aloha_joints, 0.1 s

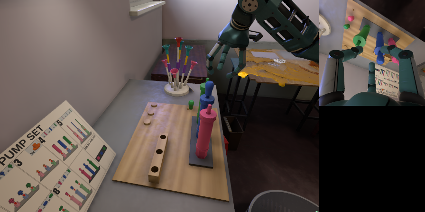R joints -20 33 94 -45 -111 -107, 558 92 308, 17 3 -98, -29 96 -2, 51, tips 0 -33 152, 29 17 152, -30 17 153. Torso joints 840. Base. Camera 437 687 549, 45 -69 -56, -85 -53 -2
[-0.349, 0.571, 1.639, -0.793, -1.943, -1.859, 0.34, 0.000, -0.033, 0.152, 0.029, 0.017, 0.152, -0.030, 0.017, 0.153, 0.840, 0.000, 0.000, 0.000]

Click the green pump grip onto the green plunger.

[-0.347, 0.580, 1.614, -0.789, -1.934, -1.851, 0.34, 0.000, -0.033, 0.152, 0.030, 0.017, 0.152, -0.030, 0.017, 0.153, 0.840, 0.008, 0.000, 0.000]
